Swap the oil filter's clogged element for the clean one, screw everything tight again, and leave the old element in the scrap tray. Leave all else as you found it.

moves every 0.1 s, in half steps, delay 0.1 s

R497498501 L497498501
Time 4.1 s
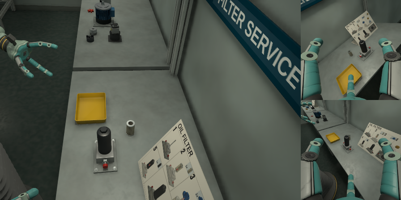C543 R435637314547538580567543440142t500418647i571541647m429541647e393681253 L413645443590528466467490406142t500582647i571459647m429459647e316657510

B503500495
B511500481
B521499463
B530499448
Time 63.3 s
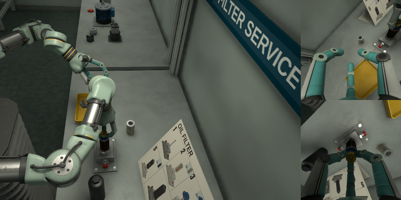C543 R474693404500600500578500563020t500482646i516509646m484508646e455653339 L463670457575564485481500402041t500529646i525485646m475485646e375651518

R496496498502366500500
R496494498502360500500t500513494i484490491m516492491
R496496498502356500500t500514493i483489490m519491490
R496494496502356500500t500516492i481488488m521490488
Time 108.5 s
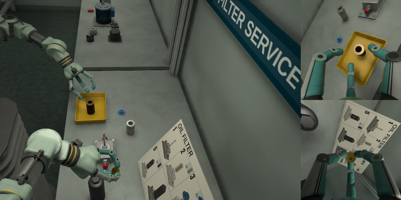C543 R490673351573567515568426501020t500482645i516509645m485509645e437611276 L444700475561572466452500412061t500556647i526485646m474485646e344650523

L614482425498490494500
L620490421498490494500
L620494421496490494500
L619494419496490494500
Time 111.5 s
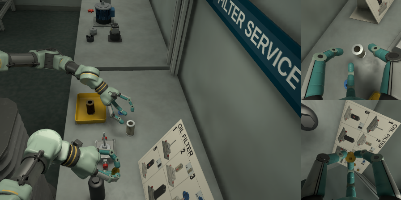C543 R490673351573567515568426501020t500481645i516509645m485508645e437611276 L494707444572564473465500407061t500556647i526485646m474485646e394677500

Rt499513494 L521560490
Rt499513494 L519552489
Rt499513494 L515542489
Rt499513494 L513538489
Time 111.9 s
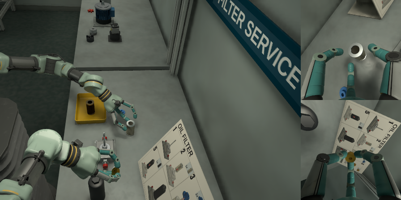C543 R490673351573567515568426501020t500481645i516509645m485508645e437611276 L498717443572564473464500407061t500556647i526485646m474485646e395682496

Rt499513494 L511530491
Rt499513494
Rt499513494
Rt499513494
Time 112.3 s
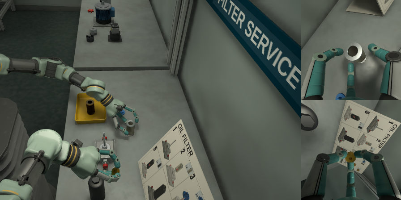C543 R490673351573567515568426501020t500481645i516509645m485508645e437611276 L500721441572564473464500407061t500556647i526485646m474485646e396685493

Rt499513494
Rt499513494
Rt499513494
Rt499513494
Rt499513494 Lt500495500i497502500m503502500
Rt499513494 Lt500494500i496502500m504502500
Rt499513494 Li496502500m504502500
Rt499513494 Lt500495500i496502500m504502500
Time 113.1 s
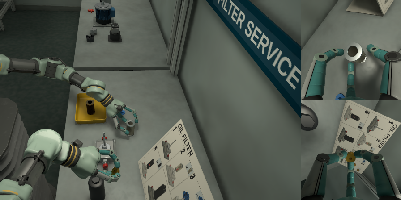C543 R490673351573567515568426501020t500481645i516509645m485508645e437611276 L500722441572564473465500407054t500551647i524486647m477487646e396685493

Rt499513494 Lt500495500i496502500m504502500
Rt499513494 Lt500495500i496502500m504502500
Rt499513494 Lt500495500i496503500m504502500
Rt499513494 Lt500495500i496503500m504502500
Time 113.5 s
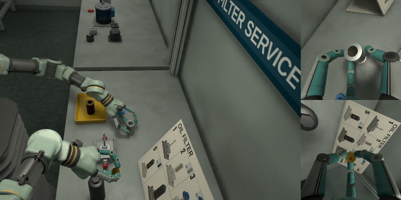C543 R490673351573567515568426501020t500481645i516509645m485508645e437611276 L500722441572564473465500407043t500546647i519489647m481489647e396685493

Rt499513494 Lt500495500i496503500m504503500
Rt499513494 Lt500495500i496502500m504503500
Rt499513494 Lt500500499i495502500m504503500
Rt499513494 Lt500497499i496502498m503502498
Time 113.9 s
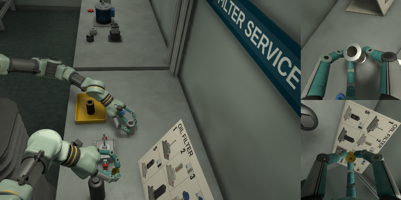C543 R490673351573567515568426501020t500481645i516509645m485508645e437611276 L500722441572564473465500407036t500542647i516491647m485491647e396685493

Rt499513494 L498494500t500493499i494504496m506504496
Rt499513494 L498482500i496504497
Rt499513494i485492492m519490489 L498466500t500492499
Rt499513494 L498444500t500493499i499504499m503504499
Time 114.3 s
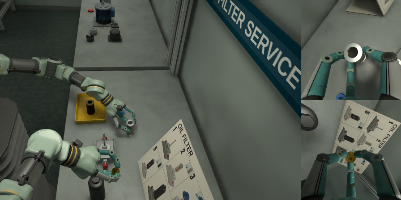C543 R490673351573567515568426501020t500481645i516509645m485508645e437611276 L500721441572564473465500406031t500542647i512491645m488491645e396685493

Rt499513494 L498430500i499505499m502505499
Rt499513494 L498426500
Rt499513494 L496436500
Rt499513494 L496456500
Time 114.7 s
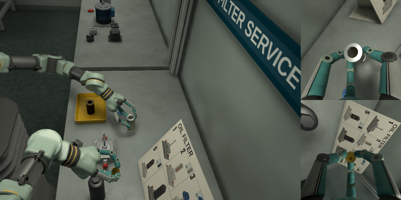C543 R490673351573567515568426501020t500481645i516509645m485509645e437611276 L500710441572564473465500406031t500542647i513492646m488492646e398680495

Rt499513494
Rt499513494
Rt499513494m518489489 Lm500505498
Rt499513494
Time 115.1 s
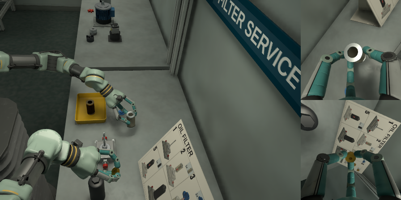C543 R490673351573567515568426501020t500481645i516509645m485509645e437611276 L499707441572564473465500406031t500542647i513492646m488492646e399677496

Rt499513494
Rt499513494 L494484494500502500500i500505499m500505499
Rt499513494 L487464483502506502500
Rt499513494 L478438470502510502500
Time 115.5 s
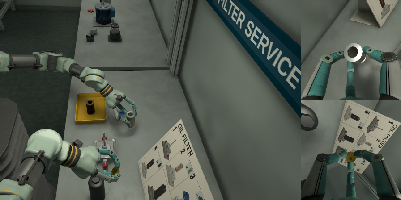C543 R490673351573567515568426501020t500481645i516509645m485508645e437611276 L499706441571564472464500407031t500542647i513492646m487492645e399677496

Rt499513494 L467412457502516504500
Rt499513494 L460396447502520504500
Rt499513494 L453388436504524506500
Rt499513494 L446396426504526506500
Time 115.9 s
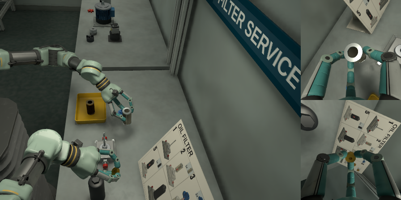C543 R490673351573567515568426501020t500481645i516509645m485508645e437611276 L494692434568566467456500410032t500542647i513492646m487492645e401670498

Rt499513494 L436410415502528506500
Rt499513494 L429434406502528504500
Rt499513494 L425456400500526504500
Rt499513494 L431476408500524502500
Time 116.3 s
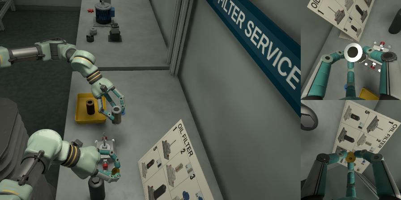C543 R490673351573567515568426501020t500481645i516509645m485508645e437611276 L484679420560568459443500418032t500542647i513492646m487492645e406660497

Rt499514494 L444490425500518502500
Rt499514494 L460496449500512502500
Rt499513493
Rt499513493 L489498487
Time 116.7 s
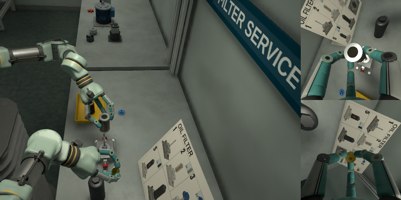C543 R490673351573567515568426501020t500482645i516509645m485509645e437611276 L476677408555569453436500424032t500542647i513492646m487492645e410659494

Rt499513493
Rt499513493
Rt499513494
Rt499513494
Rt499513494
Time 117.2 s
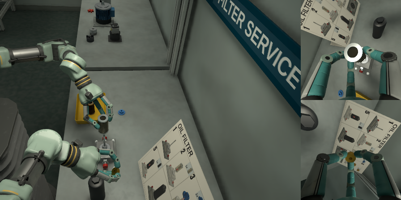C543 R490673351573567515568426501020t500482645i516509645m485509645e437611276 L475677407554569453435499424032t500542647i513492646m487492645e410659493

Rt499513494 L498498502
Rt499513494 L498512502500500498500
Rt499513494 L496530502498500496500
Rt499513493 L496550502
Rt499513493 L496564502
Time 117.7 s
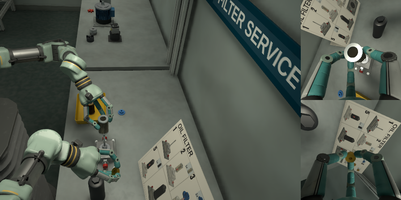C543 R490673351573567515568426501020t500481645i516509645m485508645e437611276 L475679407555569453435499424032t500542647i513492646m487492645e410660493

Rt499513494 L498574502
Rt499513494 L498580502
Rt499513494 L498578500
Rt499513494 L496572500
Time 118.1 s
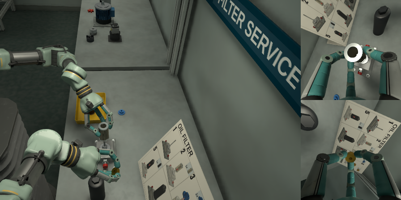C543 R490673351573567515568426501020t500481645i516509645m485508645e437611276 L475691407556568452435500424032t500542647i513492646m487492645e407668494

Rt499513494 L496556500
Rt499513494 L496540500
Rt499513494 L498528500
Rt499513494 L498524500
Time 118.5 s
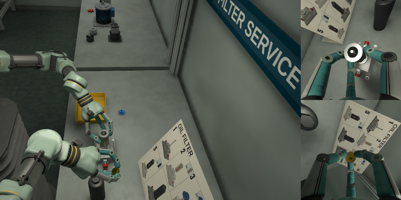C543 R490673351573567515568426501020t500481645i516509645m485508645e437611276 L475701407556568452435500424032t500542647i513492646m487492645e404674493

Rt499514494 L498522500
Rt499514494 L498520500
Rt499513493
Rt499513493i484493492 L496506502
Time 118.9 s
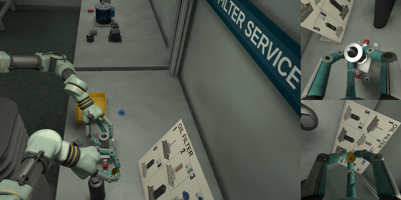C543 R490673351573567515568426501020t500482645i516509645m485509645e437611276 L475706407556568452435500424032t500542647i513492646m487492645e403677493

Rt499513493
Rt499513493
Rt499513493
Rt499513494 L498498500
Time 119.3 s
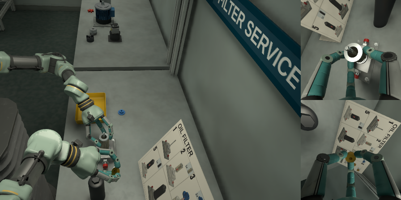C543 R490673351573567515568426501020t500482645i516509645m485509645e437611276 L475707407556568452435500424032t500542647i513492646m487492645e402678493

Rt499513494
Rt499513494
Rt499513493 Lt500507501i502499500m498499500
Rt499513493
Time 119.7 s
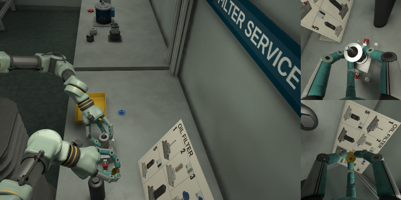C543 R490673351573567515568426501020t500482645i516509645m485509645e437611276 L475707407556568452435500424032t500542647i513492646m487492645e402678493

Rt499513494 Lt500507501
Rt499513494 Lt500505500i502499500m498499500
Rt499513494
Rt499513494 Lt500503499i502499500m498499500
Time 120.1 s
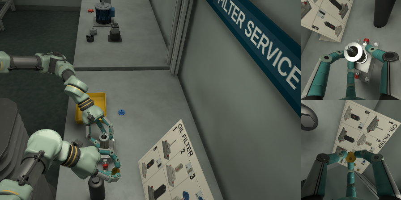C543 R490673351573567515568426501020t500482645i516509645m485509645e437611276 L475707407556568452435500424040t500550648i515491646m486491645e402678493

Rt499513493i485492491
Rt499513493 Li502499500m498499500
Rt499513494 Lm498499500
Rt499513494 Li502499500m498499500
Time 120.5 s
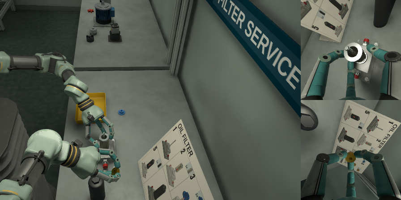C543 R490673351573567515568426501020t500482645i516509645m485509645e437611276 L475707407556568452435500424045t500553647i517490646m484490645e402678493

Rt499513494 Li502499500m497499501
Rt499513494 Li502499500
Rt499513494 Li502499500m497499501
Rt499513494 Li502499500m498499500
Rt499513494 Lt500490500i518490501m483490501
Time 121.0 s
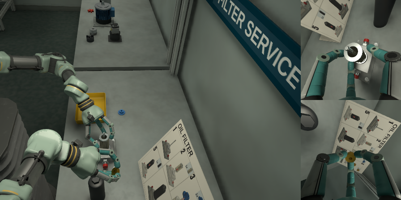C543 R490673351573567515568426501020t500481645i516509645m485508645e437611276 L475707407556568452435500424049t500553647i520489646m480489646e402678493

Rt499513494 L498498502t500498500i524486501m476486501
Rt499513494 L500494504t500501499i522487500m478487500
Rt499513494 L493480508
Rt499513493 L487460513t500503500
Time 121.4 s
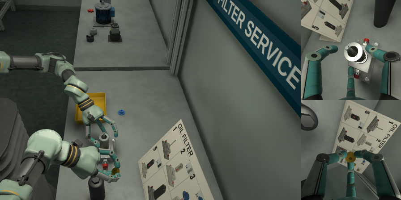C543 R490673351573567515568426501020t500481645i516509644m485508645e437611276 L475706408556568452435500424081t500550647i541476647m458476647e402677493

Rt499514493 L479440516
Rt499513493 L474428522
Rt499513494i485492492 L472412528502500502500
Rt499513494 L473406542502498504500
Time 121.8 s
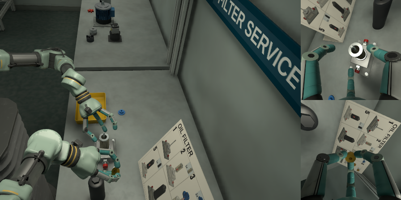C543 R490673351573567515568426501020t500482645i516509644m485508645e437611276 L472697410556568452435500424088t500552647i545474646m455474647e402673496

Rt499513494 L487420567505496514500
Rt499513494 L505446595508490525500e485438535
Rt499513493 L523474614511486533500
Rt499513493 L534494625513484537500
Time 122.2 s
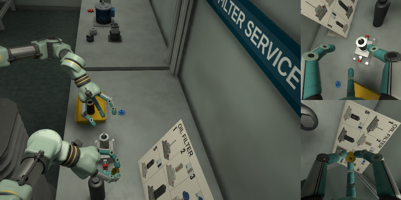C543 R490673351573567515568426501020t500481645i516509645m485508645e437611276 L471686422551574456438497422088t500552647i545474646m455474647e400662502

Rt499513493 L540506629513482537500
Rt499513494m519489488 L542510630515480537500
Rt499513494 L542514628517478537500
Rt499513494 L540518625519478538500
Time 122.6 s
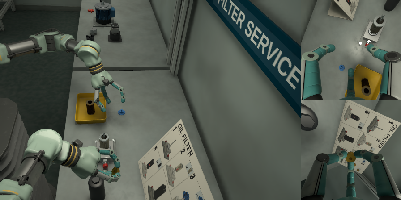C543 R490673351573567515568426501020t500482645i516509645m485509645e437611276 L477688443538586467447491415088t500552647i545474646m455474647e400653504

Rt499513494i485493492 L539528615519478538500
Rt499513494 L534540603519478536500
Rt499513494 L528558584521476534500
Rt499513494 L523574566523476534500
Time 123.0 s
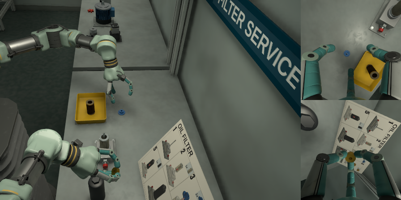C543 R490673351573567515568426501020t500481645i516509645m485508645e437611276 L484693462522595480460490409088t500552647i545474646m455474647e404646501

Rt499514494 L517590545526476532500
Rt499514494m518489489 L510600527524478530500
Rt499514493 L503592514520480524500
Rt499514493 L500574504517486517500
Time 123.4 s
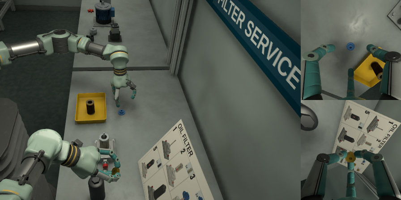C543 R490673351573567515568426501020t500481645i516509645m485508645e437611276 L486709470506600494474496404088t500552647i545474646m455474647e413647493

Rt499513493 L498544502
Rt499513493 L496522500506496504500
Rt499513493
Rt499513494
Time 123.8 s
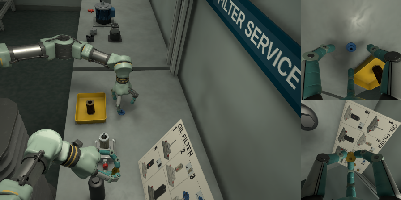C543 R490673351573567515568426501020t500482645i516509645m485508645e437611276 L486716471500600500479500402088t500552647i545474646m455474647e417650487

Rt499513494
Rt499513494
Rt499513493
Rt499514493
Rt499514493 L498508498t500492500i493505500m507504500
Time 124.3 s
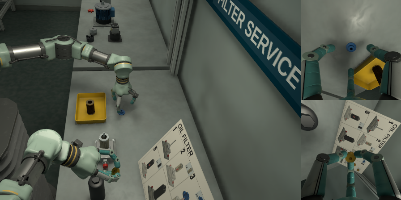C543 R490673351573567515568426501020t500481645i516509645m485508645e437611276 L486717471500600500479500402088t500552647i545474646m455474647e417650487

Rt499513494 L498528500t500488500i490506500m510506500
Rt499513494 L496546500t500488500i490506500m510506500
Rt499513494 L496552500t500488500i490506500m510506500
Rt499513493 L496550500t500488500i490506500m510506500
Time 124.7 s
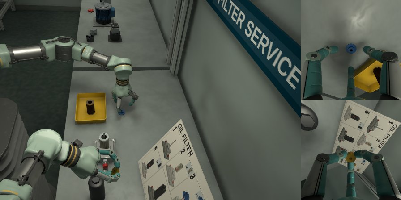C543 R490673351573567515568426501020t500481645i516509645m485508645e437611276 L486720471500600500479500402068t500542647i537479646m463479647e418652486

Rt499514493 L496544500t500487500i490506500m511506500
Rt499514493 L496532500t500494500i491505500m509505500
Rt499513494 L498518500t500495500i496502500m505503500
Rt499513494 L498506500
